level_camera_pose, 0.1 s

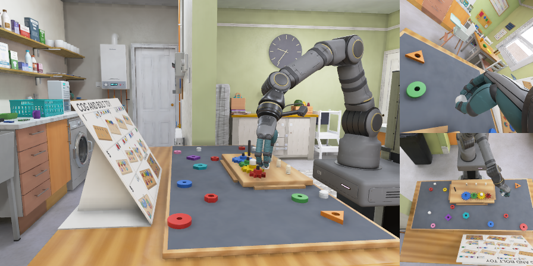R 164 164 643, -1 100 0, -50 -1 -87, 14, tips 13 24 104, 17 51 105, 3 51 105. Base. Camera 265, 0 14 99, 100 -1 0
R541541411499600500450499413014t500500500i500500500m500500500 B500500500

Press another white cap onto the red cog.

R542541426500600500450500413001t501511497i500493497m500496498
